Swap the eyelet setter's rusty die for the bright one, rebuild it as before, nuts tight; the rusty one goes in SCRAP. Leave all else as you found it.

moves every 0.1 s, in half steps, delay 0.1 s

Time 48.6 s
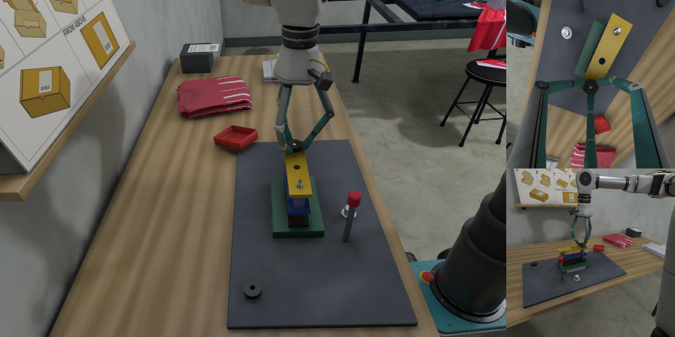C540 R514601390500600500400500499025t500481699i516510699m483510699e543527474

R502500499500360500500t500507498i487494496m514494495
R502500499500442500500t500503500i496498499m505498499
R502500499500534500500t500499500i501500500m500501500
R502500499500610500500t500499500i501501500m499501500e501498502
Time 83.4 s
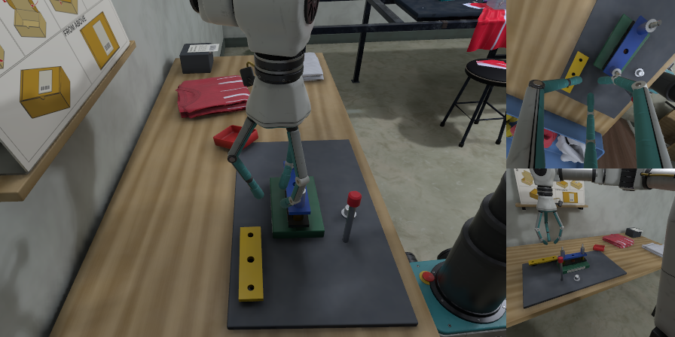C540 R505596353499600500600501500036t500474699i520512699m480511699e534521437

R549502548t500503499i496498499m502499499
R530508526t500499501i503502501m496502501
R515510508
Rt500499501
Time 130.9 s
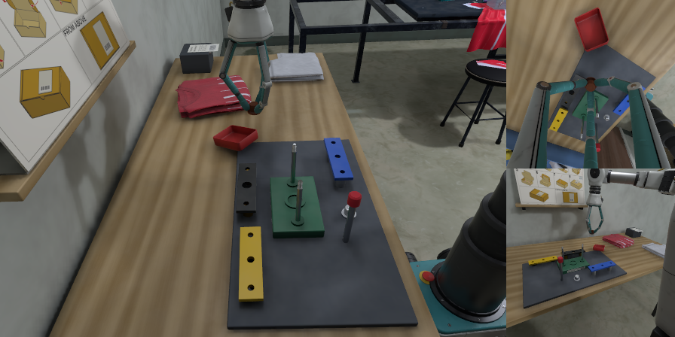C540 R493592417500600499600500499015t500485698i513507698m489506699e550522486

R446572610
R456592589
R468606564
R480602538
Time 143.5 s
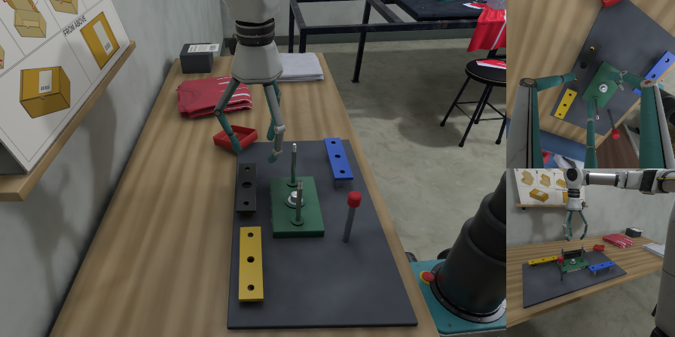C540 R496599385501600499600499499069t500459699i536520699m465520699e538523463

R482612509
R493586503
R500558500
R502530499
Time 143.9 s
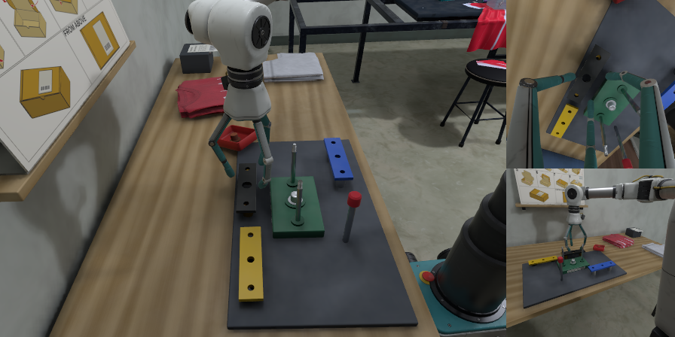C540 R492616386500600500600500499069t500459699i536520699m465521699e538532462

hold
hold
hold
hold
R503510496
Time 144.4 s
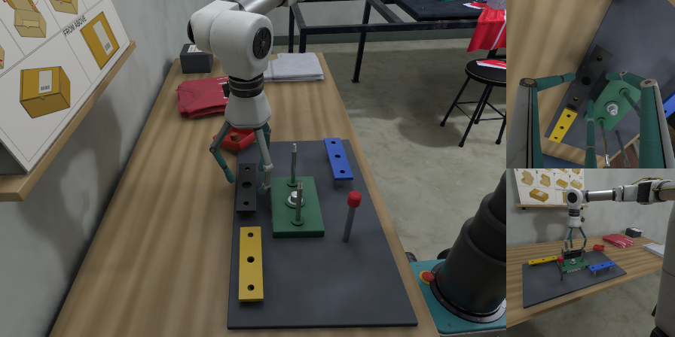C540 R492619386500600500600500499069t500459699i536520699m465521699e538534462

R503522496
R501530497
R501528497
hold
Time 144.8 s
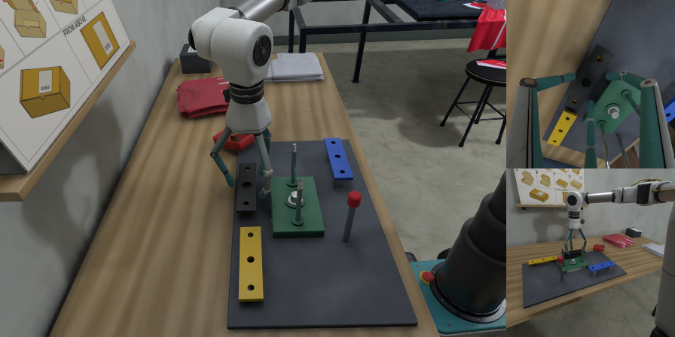C540 R492623386500600500600500498069t500459699i536520699m465521699e538536462

R504508498
hold
Rt500503500i498499500m502499500
Rt500508500i493496500m507496500
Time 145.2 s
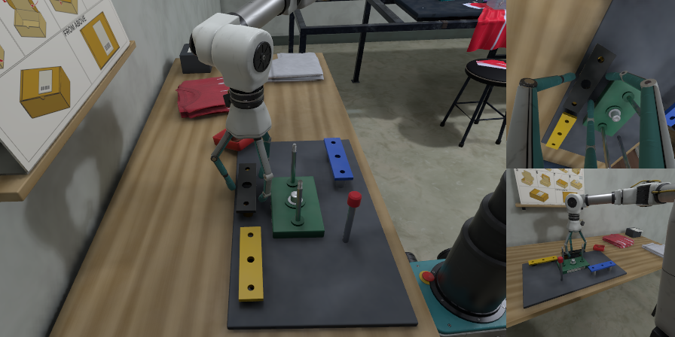C540 R492624386500600499600500498069t500459699i536520699m465520699e538537461

Rt500512500i490494500m510494500
Rt500501500i498499500m502499500
Rt500503499i496497499m504497499
Rt500507498i491494497m508494497
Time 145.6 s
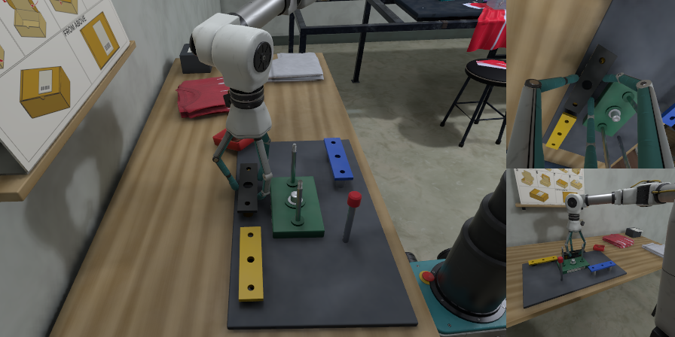C540 R492624386500600499600500498055t500465699i529517699m471517699e538537462

Rt500511498i488493497m512492497
Rt500511498
Rt500512498i495493499m506494499
Ri498493499m503493499
Rt500511498i498492499m502492499
hold
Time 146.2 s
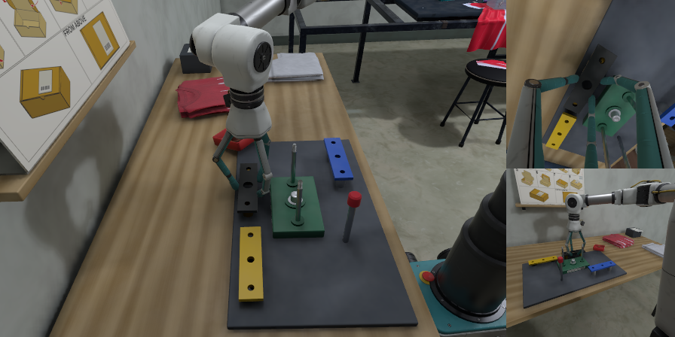C540 R492624386500600499600500498045t500467699i522515698m478515698e538537462

hold
R502472499i499491499m502491499
R504444498
R511404495e501450506
R520378491
R542368482i499492499m500491499
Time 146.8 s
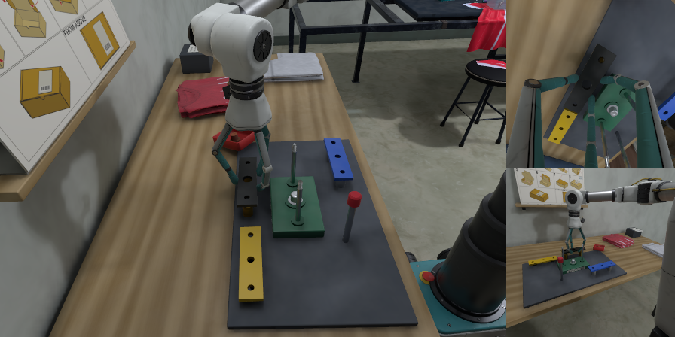C540 R492618386500600499600500499045t500467699i523514698m478515698e538534462

R567376473
R595410462
R611446454
R607476456
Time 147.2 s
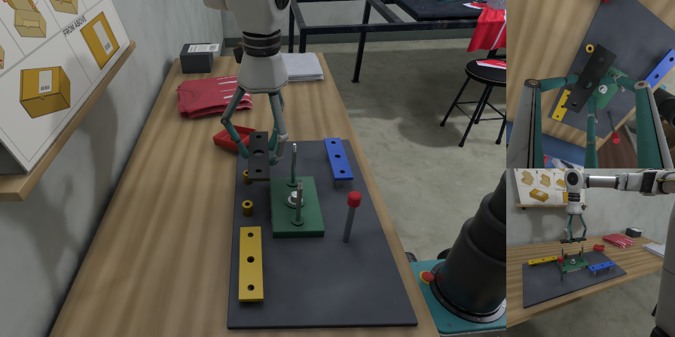C540 R501599383499600499600501498045t500466699i522514698m478514698e539524464

R589490464
R556500478
R530504488
hold
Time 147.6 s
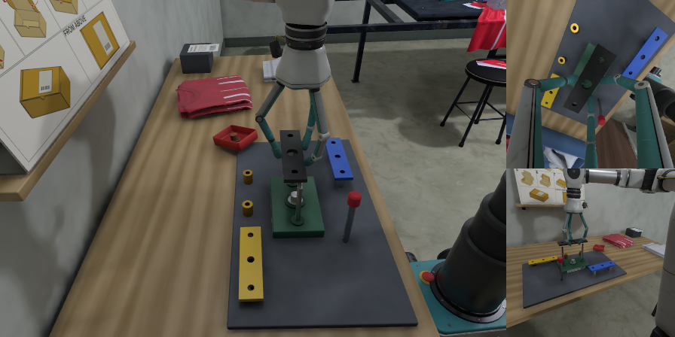C540 R515596377499600500600501499045t500466699i522514698m478514698e538522463

R505502497
hold
hold
hold
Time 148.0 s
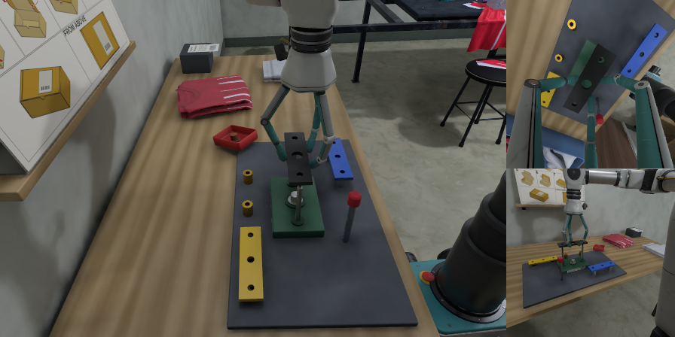C540 R517597376500600500600500498045t500466699i522514698m478514698e538523463

Ri500492499
R501498497
R501500497500498500500
R504504498
R504508498
R504510498
R502510499
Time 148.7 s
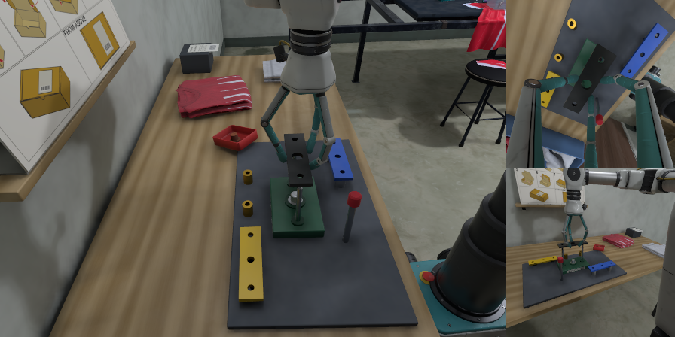C540 R517598376500600499600500499045t500466699i523514698m478514698e538523463

R502510499
R502510499
R502512499
R504512498
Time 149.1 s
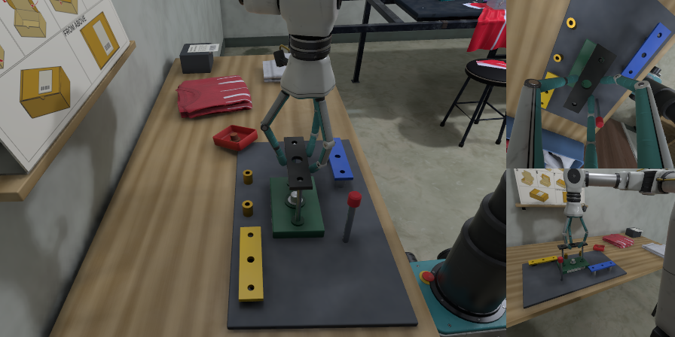C540 R517600376500600499600500499045t500466699i523514698m478514698e538525463

R503512496
R503512496
R501512497
R502510499
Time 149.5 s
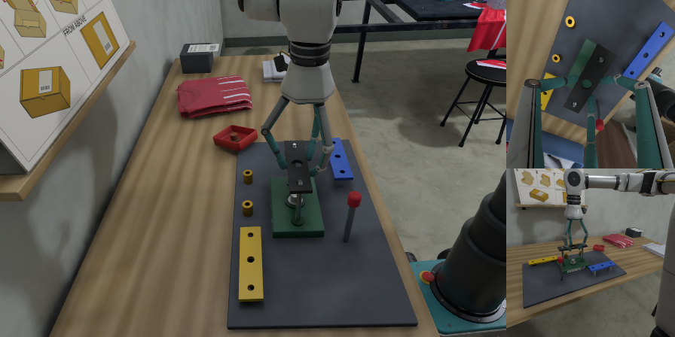C540 R517603376500600499600500499045t500466699i523514698m478514698e538525463

R502506499
hold
hold
hold
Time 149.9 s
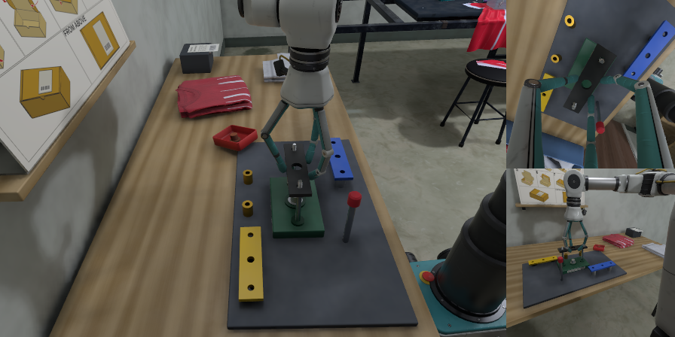C540 R517604376500600499600500499045t500466699i523514698m478514698e538526463

R504512498
R504528498
R504552498
R501568497e498530496
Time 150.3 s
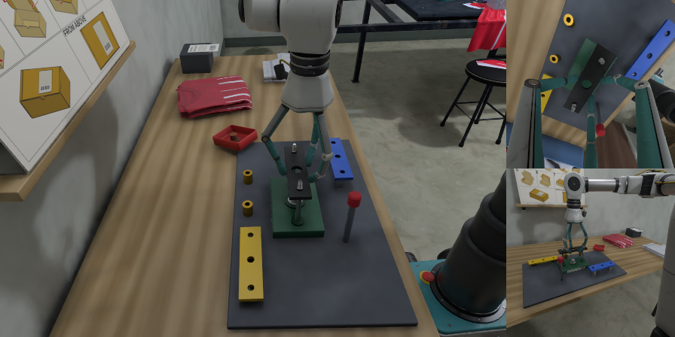C540 R517607376500600499600500499045t500466699i523514698m478514698e538527463

R501570497
R502562499
R504548498
R502536499
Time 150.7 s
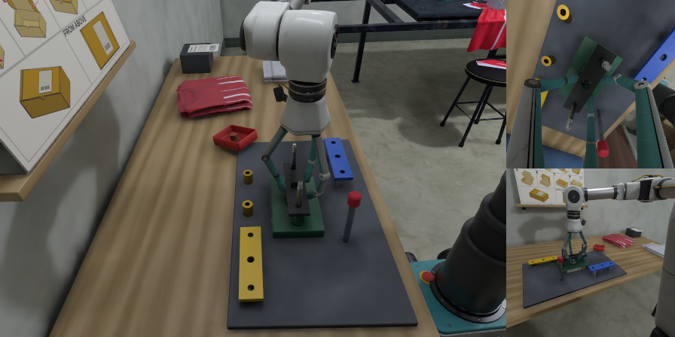C540 R517618376500600499600500499045t500466699i523514698m478514698e538532462

R502528499
R504522498
R504520498
R501514497
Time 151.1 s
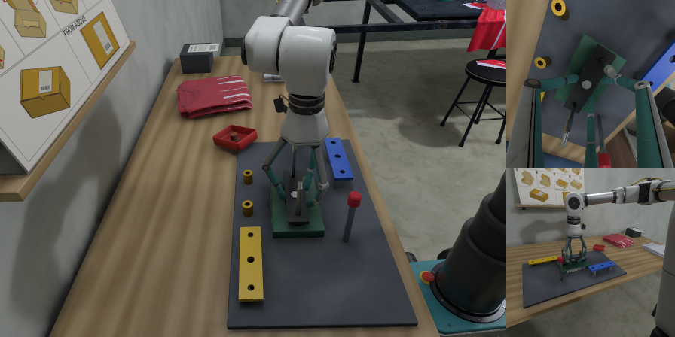C540 R517623376500600499600500499045t500466699i523514698m478514698e538535462

R501508497
hold
hold
hold
R502500499t500506499i500496500m500496500
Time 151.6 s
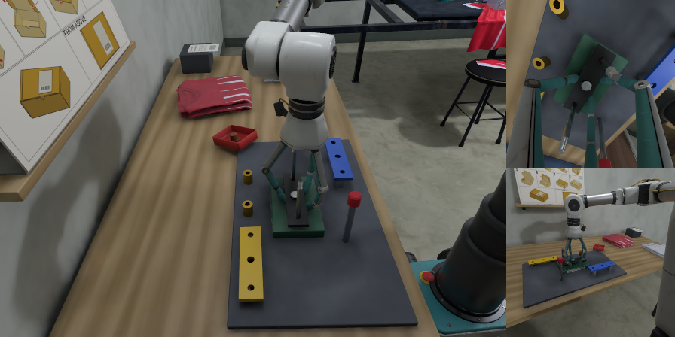C540 R517625376500600499600500499045t500466699i523514698m478514698e538536461

R502502499t500501500i500501500m500501500
R502500499t500499500i501500500m499500500
R502496499t500498500i502500500m498500500
R502478499t500498500i503500500m497500500
R502454499t500498500i503501500m497501500
R501420497t500493500i510505500m489505500
R501394497t500502500i500499501m500498501
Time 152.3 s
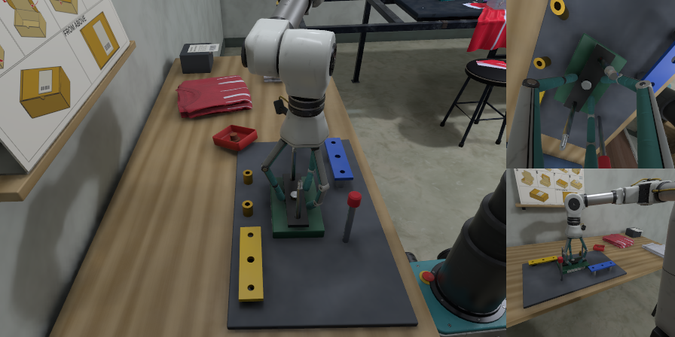C540 R517622376500600499600500499052t500463699i525516698m475516699e538535462

R489382496t500510500i495496501m504496501
R471382496t500512501i491494501m509494501
R437404492t500511500i496498500m504498500
R408436488t500505500i497498500m504498500
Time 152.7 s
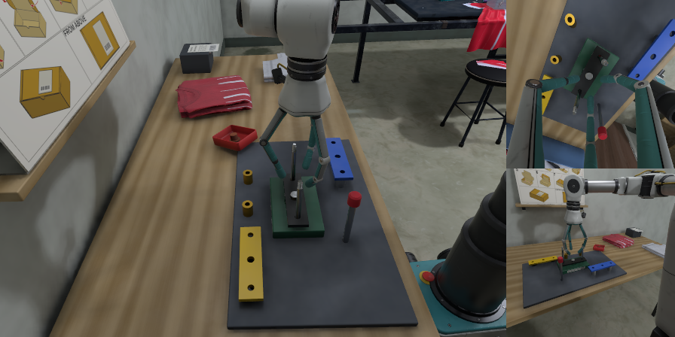C540 R515606376500600499600500499044t500470700i524514699m476514700e538527462

R389482486t500502499i497498499m504498499
R389522486t500505499i491495498m509495498
R408564488501502502500t500502500i499499500m502499500
R432594492t500505499i495497499m505497499
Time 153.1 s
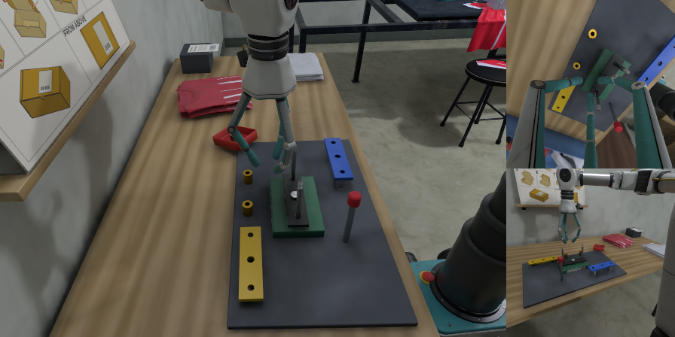C540 R499600374501600499600499499031t500476699i518511698m482510699e536525455

R459604497t500498501i504502501m496503501
R479596499e497546484
R493572499e498532492
R499548498
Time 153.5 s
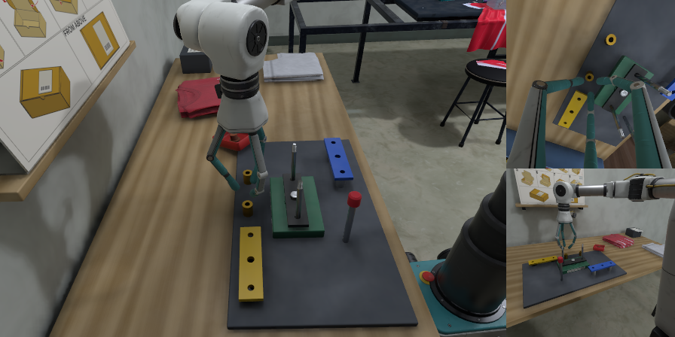C540 R490615374501600500600499498031t500477700i519511699m481511699e535533450

R501526497m499500500
hold
hold
hold
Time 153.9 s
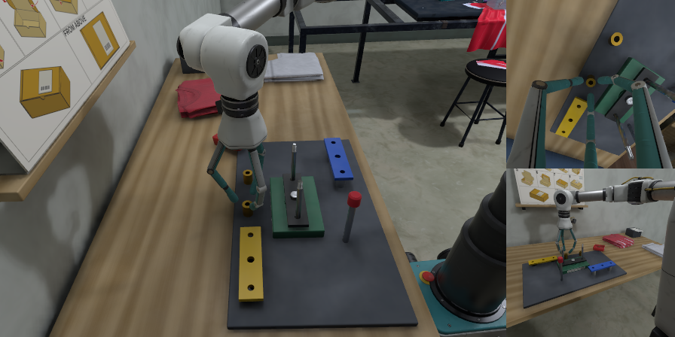C540 R489621374500600500600500499034t500476700i520511699m480512699e535535450

hold
R504514498
R504532500
R504544500
R502542499t500504500i498499500m502499500
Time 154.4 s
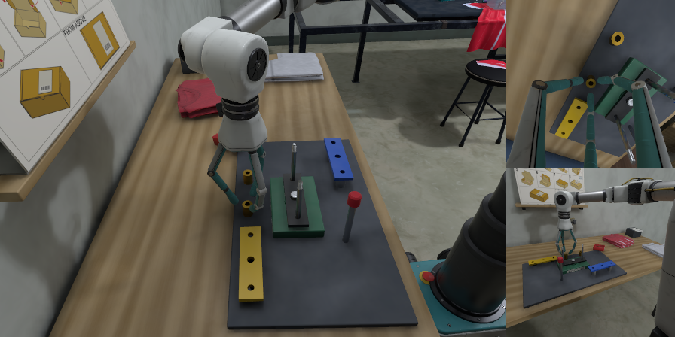C540 R490623374500600500600500499034t500476700i520511699m480512699e535536450

R502530499t500509500i493496500m507496500
Rt500502500i498499500m502499500
R502506499t500506498i492496498m508495498
R504502498t500505499i497499500m503498500
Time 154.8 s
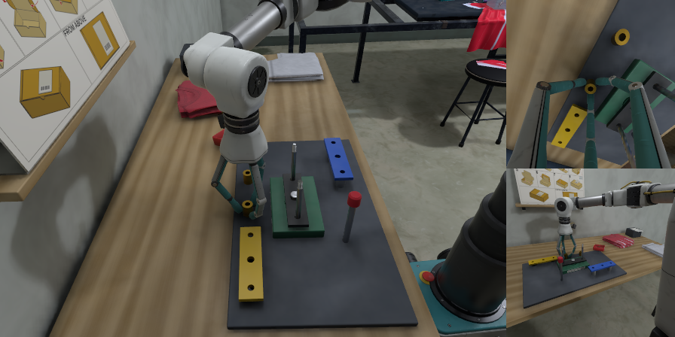C540 R490629374500600500600500498024t500482700i516509699m484509699e535539449

Ri497498501m503498501
Rt500501500i499499500m501499500
Rt500503499i492495497m508495497
Rt500505497i490494495m511494495
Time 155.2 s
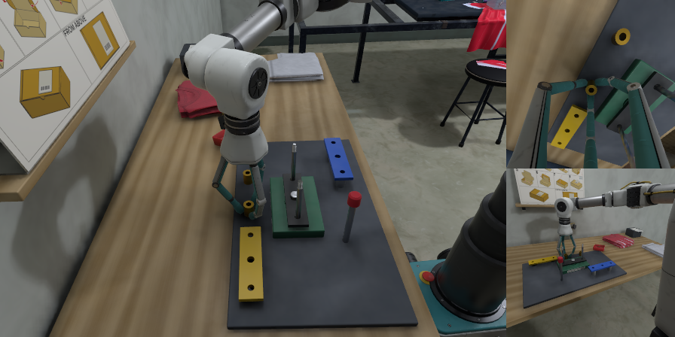C540 R490629374500600500600500499018t500485699i514508700m486508700e535539449

Ri491495496m510495496
Rt500505498m510496496
R501484497i491497497m509496497
R501462497
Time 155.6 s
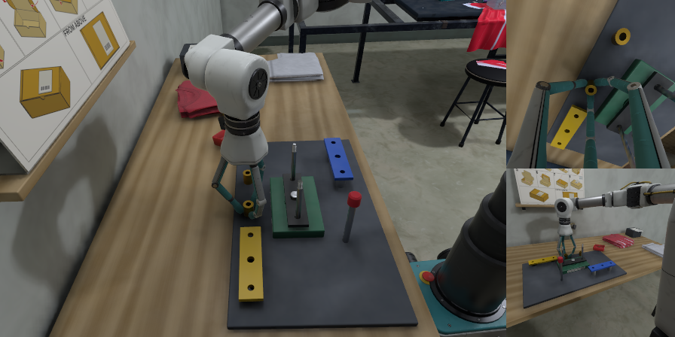C540 R490630374500600500600500499017t500485698i513507698m487507699e535539449

R503430496
R505400497
R513376494
R522364490
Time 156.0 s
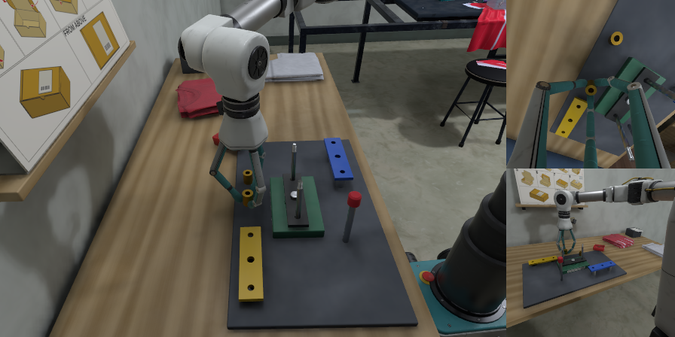C540 R490619374500600500600500498017t500485698i513507699m487507699e535535450

R540368481
R563382470
R585410460
R605444450m510497496
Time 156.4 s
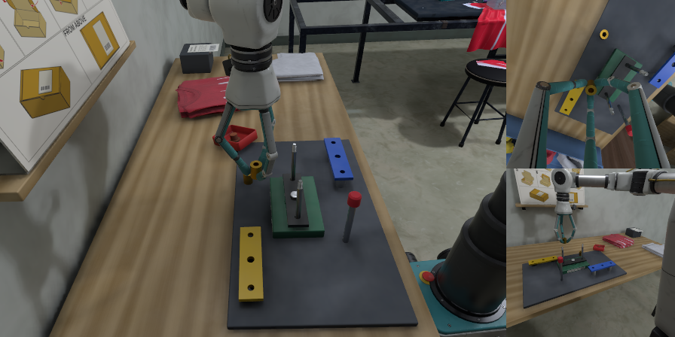C540 R496599370499600499600501498017t500485698i513507699m487507699e535525451

R604474453
R589492460
R561498471
R534504484
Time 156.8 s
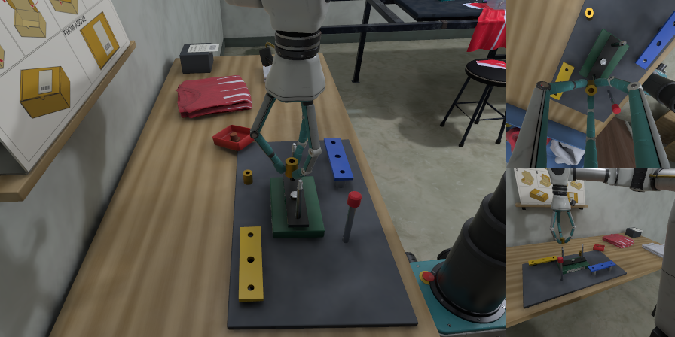C540 R511595364499600500600501498017t500486698i513508699m487508698e535521450

R515504490t500504500i490497497m510496497
R507504497
hold
hold
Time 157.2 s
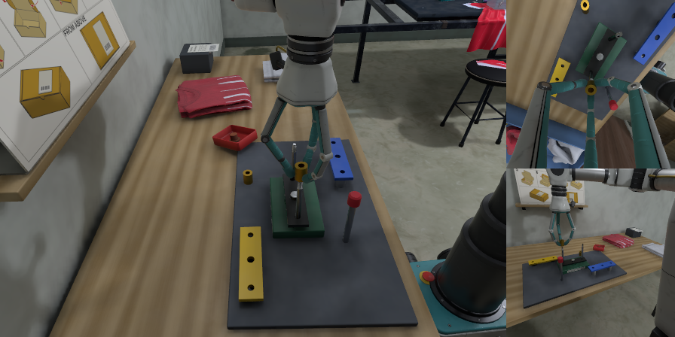C540 R514595362500600500600500498017t500486699i513508699m487508699e535522449

hold
R500500500
R498502501
R498508501
R500514500
R502528499
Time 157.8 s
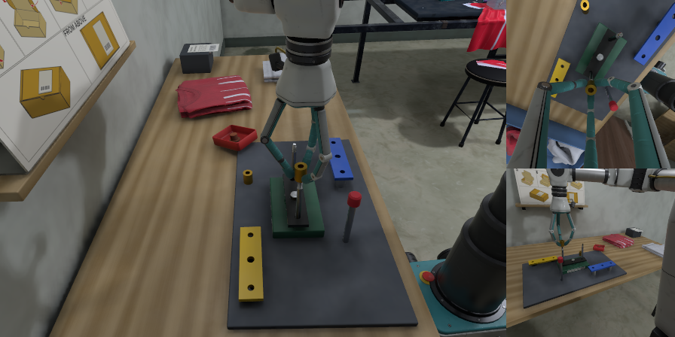C540 R514596363500600500600500498017t500486699i513508699m487508699e535522449

R504546498
R504576498e498534501
R504598498
R504604498i490497496
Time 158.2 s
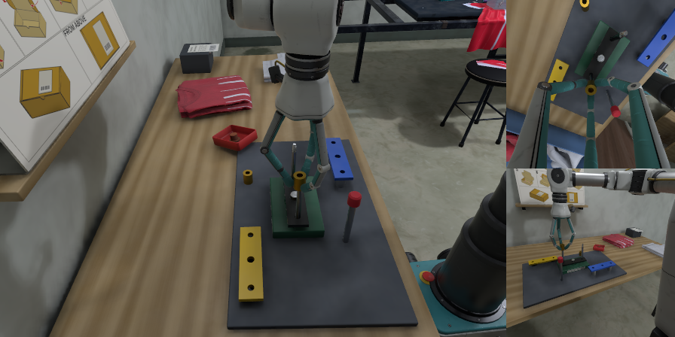C540 R514603363500600500600500498017t500486699i513508699m487508699e535525449

R501592497
R502566499
R502540499i490497497m511496496
R502518499
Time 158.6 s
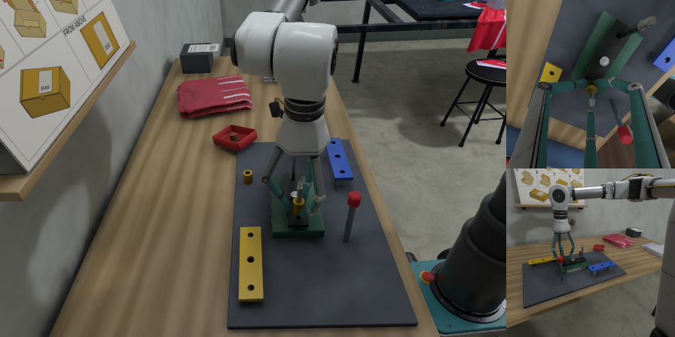C540 R514618363500600500600500499017t500486699i513508698m487508699e534533448

hold
hold
Ri490496497
hold
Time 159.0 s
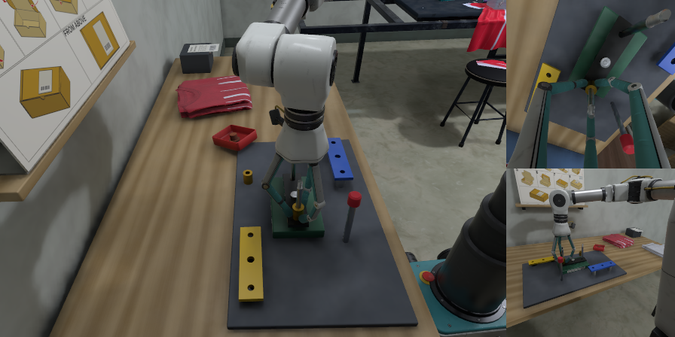C540 R514621363500600500600500499017t500486699i513509698m487508699e534534448

hold
R502500499t500502499i495498498m506498498
Rt500501500i499500500m500500501
Rt500499500i501501500m499500500
R502494499t500498500i501501500m499501500
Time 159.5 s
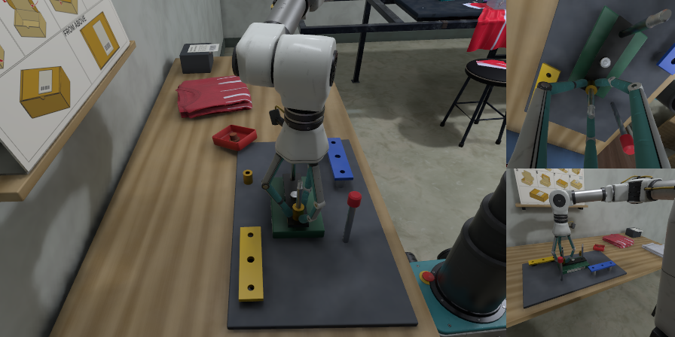C540 R514621363500600500600500499018t500486699i513509699m486508699e534534448

R504476498t500497500i502501500m499501499
R501450497t500497500i502501500m498501500
R501416497t500491500i507504500m493504500
R501388497t500496500i503501500m497501500
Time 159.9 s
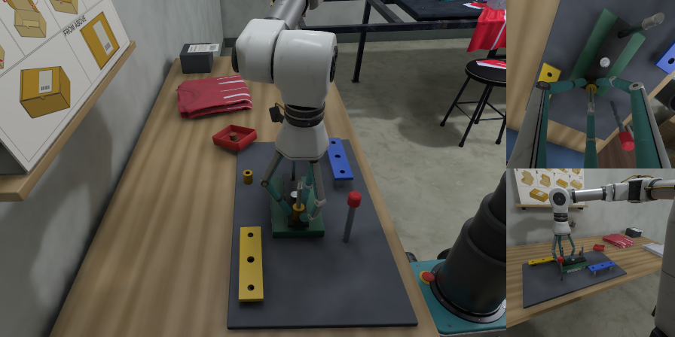C540 R514618363500600500600500498023t500483699i515510699m484510699e534533449

R504370498t500497500i503500500m498501500
R500366504i501499501
R481388531
R459418564m499500500
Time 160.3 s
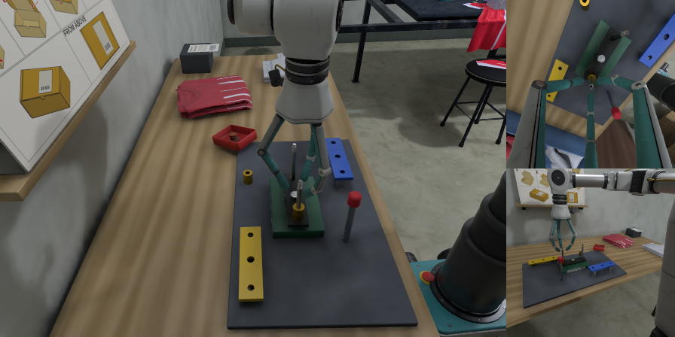C540 R514600363499600499600501498033t500477699i520511699m480511699e535524449

R440454593
R430478609
R425502613
R426520610
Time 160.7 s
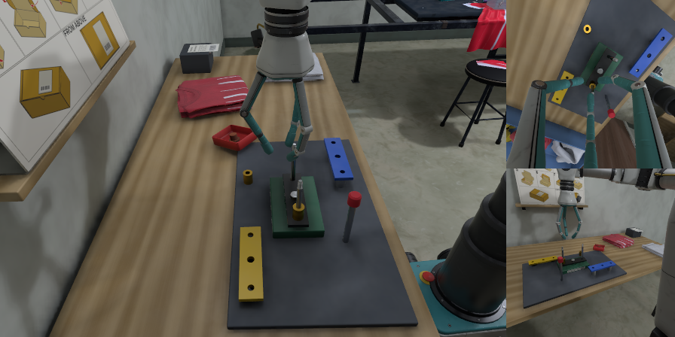C540 R506590375500600499600500499034t500477699i521512700m480511699e537520458

R433548602
R443572589e515534546
R455600568e512542534
R468616548e508552523
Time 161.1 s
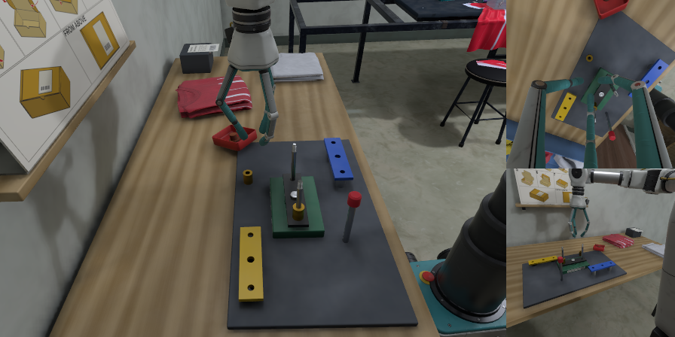C540 R494596392500600499600500499034t500477699i521512700m480511699e540523468

R481616529
R492606515
R498580505
R501554502
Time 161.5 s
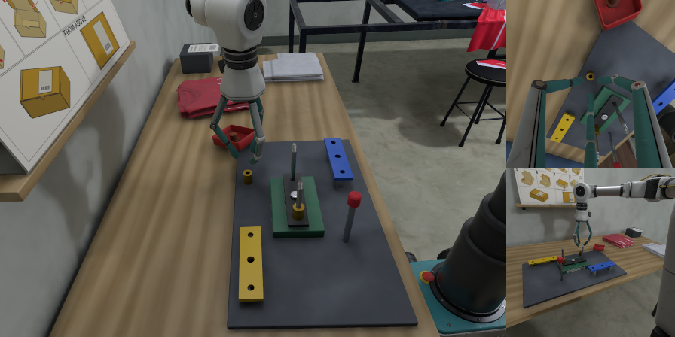C540 R490614398500600500600500499034t500477699i521512700m480511699e541531471

R502526499
hold
hold
hold
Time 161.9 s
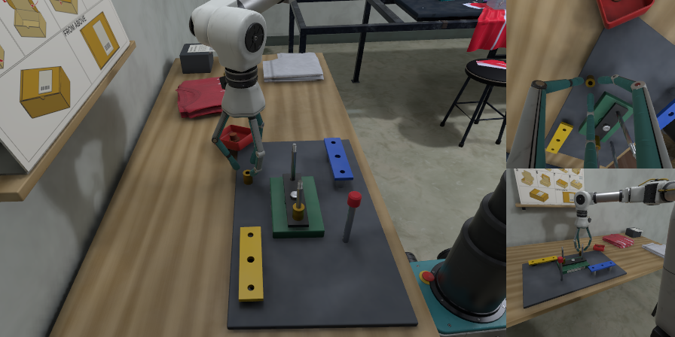C540 R489621399500600500600500499034t500477699i521512700m480511699e541535470

R503516496
R503532496
R503544496
R504542498t500502501i497499500m502499501
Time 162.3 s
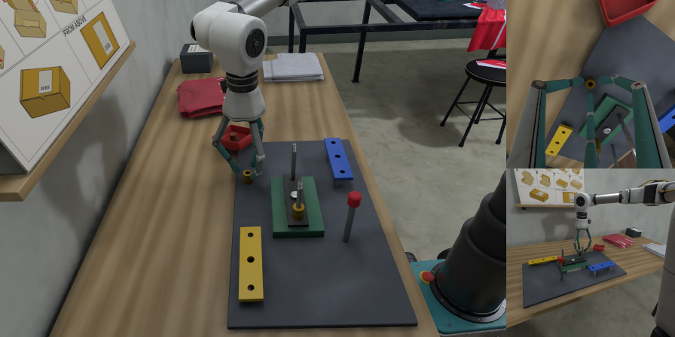C540 R489625399500600500600500499034t500477699i521512700m480511699e541537470

R504530498t500507501i492496500m506497501
R504516498t500501500i498499500m501499500
R502508499t500506498i492495497m508496497
Rt500504500i498498500m503498500
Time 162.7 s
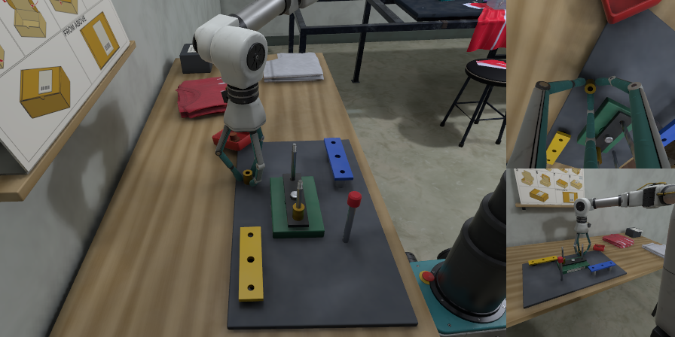C540 R490629399500600500600500499025t500481699i516509700m483510699e541539470

Ri497498501m503498501
Rt500499500i499499500m501500500
Rt500503498i492496497m507497497
Rt500506497i490494495m510495496
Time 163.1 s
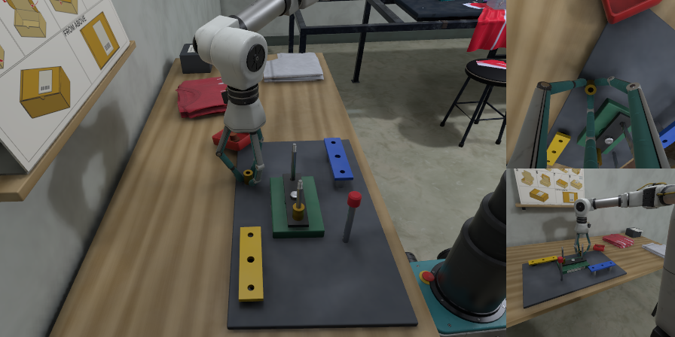C540 R490630399500600500600500499019t500483699i513508700m486508699e541539470

Ri491495497m508496497
hold
hold
hold
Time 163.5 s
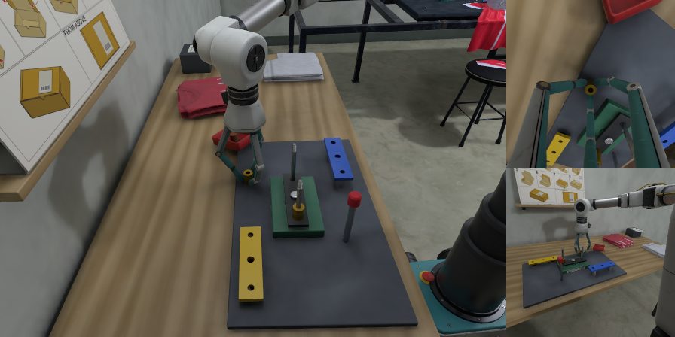C540 R490630399500600500600500499017t500485698i513507699m487507699e541539470

R503496496
hold
hold
R504474498
